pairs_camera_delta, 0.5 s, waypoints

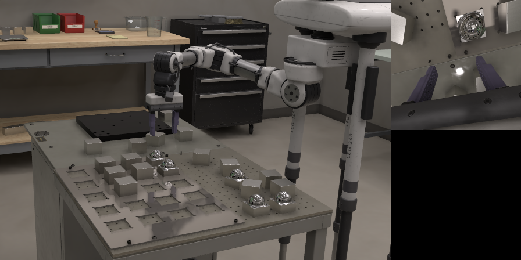R -103 2 1795, -4 96 28, -90 9 -43, 66. Base. Camera 619, 4 -96 -29

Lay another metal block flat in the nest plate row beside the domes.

position x=+57 y=-42 z=+197 rotation rx=+0.1 ry=+1.3 rz=+0.5
